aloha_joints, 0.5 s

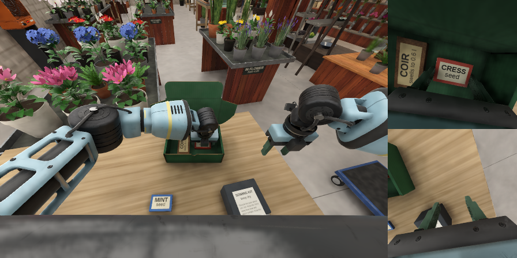R joints 102 63 -81 125 -95 93 -119, 403 -282 152, 1 -1 -100, 1 -100 1, 60. L joints 101 2 -102 75 -108 73 -102, 520 -43 18, 17 1 -98, 0 -100 -1, 79. Torso joints 441. Base. Head 0 50. Camera 171 0 549, 64 0 -77, 0 -100 0
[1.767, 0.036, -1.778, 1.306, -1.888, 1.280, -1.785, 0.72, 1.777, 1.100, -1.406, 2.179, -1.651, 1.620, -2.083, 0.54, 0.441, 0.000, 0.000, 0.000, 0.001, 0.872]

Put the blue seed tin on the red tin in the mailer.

[1.871, 0.065, -1.713, 1.392, -1.814, 1.377, -1.772, 0.81, 1.752, 0.828, -1.465, 2.297, -1.746, 1.580, -2.146, 0.59, 0.440, 0.000, 0.000, 0.000, 0.001, 0.871]
